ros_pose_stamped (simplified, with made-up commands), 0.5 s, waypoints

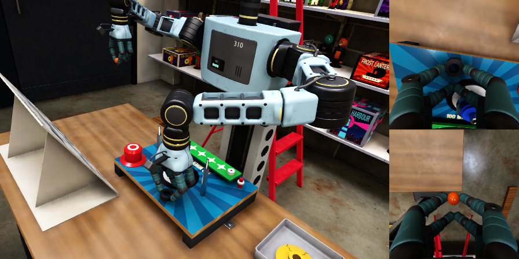R 307 -394 221, 0 0 -100, 0 -100 0, 16, tips 19 -17 131, 19 15 130, -19 6 128, -19 -6 128. L 508 196 73, 0 0 -100, 15 -99 0, 26, tips 18 21 130, 19 -21 130, -19 -5 125, -19 6 125. Base. Camera 850 576 534, -63 -60 -49, -73 68 10
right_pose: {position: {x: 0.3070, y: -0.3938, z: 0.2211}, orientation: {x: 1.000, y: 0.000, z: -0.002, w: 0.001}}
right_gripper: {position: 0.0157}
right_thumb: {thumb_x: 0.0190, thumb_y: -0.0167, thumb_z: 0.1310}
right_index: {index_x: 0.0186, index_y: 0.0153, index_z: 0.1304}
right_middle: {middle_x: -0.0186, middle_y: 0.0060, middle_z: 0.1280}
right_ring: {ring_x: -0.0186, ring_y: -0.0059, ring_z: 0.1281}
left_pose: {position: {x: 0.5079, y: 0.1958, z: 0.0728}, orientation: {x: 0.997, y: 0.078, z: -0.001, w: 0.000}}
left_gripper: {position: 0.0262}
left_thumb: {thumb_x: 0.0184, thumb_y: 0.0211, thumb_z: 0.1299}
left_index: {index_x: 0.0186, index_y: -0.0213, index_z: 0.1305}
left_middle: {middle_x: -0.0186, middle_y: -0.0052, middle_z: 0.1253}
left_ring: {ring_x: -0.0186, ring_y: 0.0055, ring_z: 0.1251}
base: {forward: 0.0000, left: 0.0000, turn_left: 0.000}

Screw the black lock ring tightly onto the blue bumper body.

right_pose: {position: {x: 0.3064, y: -0.3938, z: 0.2213}, orientation: {x: 1.000, y: 0.000, z: -0.001, w: 0.001}}
right_gripper: {position: 0.0002}
right_thumb: {thumb_x: 0.0189, thumb_y: -0.0067, thumb_z: 0.1271}
right_index: {index_x: 0.0146, index_y: 0.0003, index_z: 0.1244}
right_middle: {middle_x: -0.0186, middle_y: -0.0009, middle_z: 0.1246}
right_ring: {ring_x: -0.0186, ring_y: 0.0009, ring_z: 0.1248}
left_pose: {position: {x: 0.4911, y: 0.1790, z: 0.1093}, orientation: {x: 0.814, y: 0.581, z: 0.001, w: 0.000}}
left_gripper: {position: 0.0115}
left_thumb: {thumb_x: 0.0184, thumb_y: -0.0006, thumb_z: 0.1210}
left_index: {index_x: 0.0186, index_y: 0.0117, index_z: 0.1145}
left_middle: {middle_x: -0.0186, middle_y: 0.0097, middle_z: 0.1162}
left_ring: {ring_x: -0.0186, ring_y: -0.0085, ring_z: 0.1161}
base: {forward: -0.0001, left: 0.0001, turn_left: 0.000}
